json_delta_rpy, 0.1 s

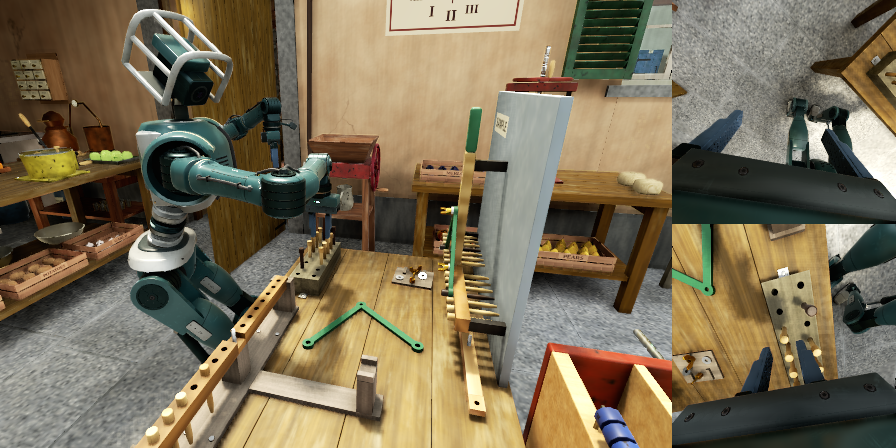R 395 -171 160, 0 0 -100, -88 47 0, 34. L 298 280 294, 0 0 -100, 0 -100 0, 110. Base. Camera 223 -1120 571, 21 91 -37, 97 -23 -1

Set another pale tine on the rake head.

{"right": {"position": {"x": 0.8, "y": 0.2, "z": -2.7}}}
